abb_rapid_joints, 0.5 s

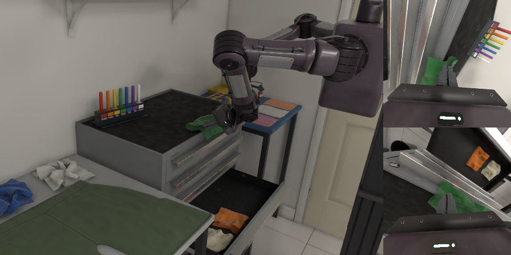R joints 97 31 -116 95 -57 -3 116, 530 -105 1004, 19 11 -98, -62 79 -3, 2. L joints 94 32 -139 115 -3 -65 60, 533 106 1005, 84 -7 -54, 53 31 79, 2. Torso joints 868. Base. Camera -98 1261 1545, 48 -79 -39, -84 -54 7
T_ROB_R: MoveAbsJ [96.8,30.6,-115.8,95.3,-56.9,-3.5,115.9], vmax, fine, tool0;
T_ROB_R: g_MoveTo 2.3;
T_ROB_L: MoveAbsJ [94.2,32.3,-138.9,114.8,-2.8,-64.6,60.4], vmax, fine, tool0;
T_ROB_L: g_MoveTo 1.9;
Set_torso [868.3];
Set_base [0.0,0.0,0.0];

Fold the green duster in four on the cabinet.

T_ROB_R: MoveAbsJ [95.6,30.7,-116.5,95.9,-56.0,-4.5,116.1], vmax, fine, tool0;
T_ROB_R: g_MoveTo 0.0;
T_ROB_L: MoveAbsJ [86.0,28.9,-147.4,110.8,40.3,-68.8,27.7], vmax, fine, tool0;
T_ROB_L: g_MoveTo 0.2;
Set_torso [869.4];
